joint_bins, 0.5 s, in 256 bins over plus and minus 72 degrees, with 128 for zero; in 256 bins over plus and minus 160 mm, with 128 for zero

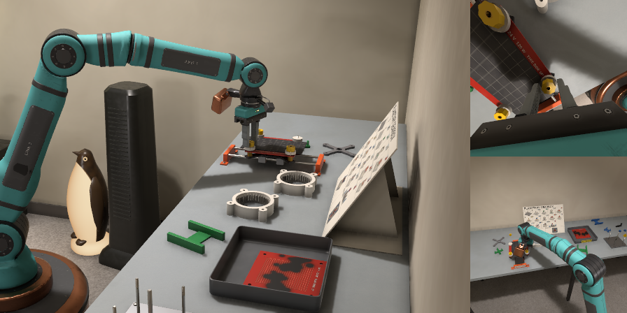R joints 1 18 85 0 77 -130, 836 -19 90, 0 0 -100, -78 -62 0, 34. Base. Camera 358 -1676 687, 23 91 -35, 97 -24 2

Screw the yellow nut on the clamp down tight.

128 128 128 128 128 112 43 128 128 128
